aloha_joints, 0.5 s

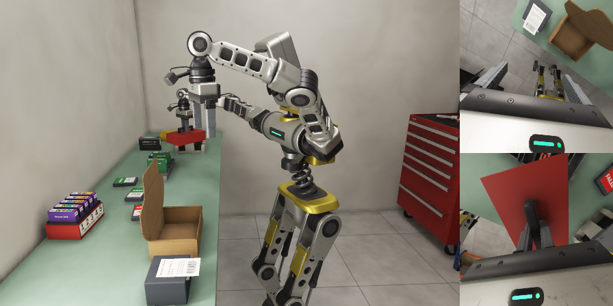R joints -29 101 35 50 -86 100 -54, 322 -685 228, 0 0 -100, 36 -93 0, 16. L joints 142 24 -131 49 -47 111 -165, 488 275 453, 0 0 -100, 0 -100 0, 110. Torso joints 441. Base. Camera 710 1042 635, -34 -89 -30, -93 36 -3
[2.482, 0.425, -2.286, 0.852, -0.813, 1.933, -2.876, 1.00, -0.511, 1.762, 0.611, 0.880, -1.498, 1.747, -0.949, 0.14, 0.441, 0.000, 0.000, 0.000]

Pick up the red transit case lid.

[2.484, 0.433, -2.287, 0.860, -0.815, 1.932, -2.877, 1.00, -0.514, 1.769, 0.611, 0.882, -1.492, 1.748, -0.946, 0.07, 0.441, 0.055, 0.006, 0.208]
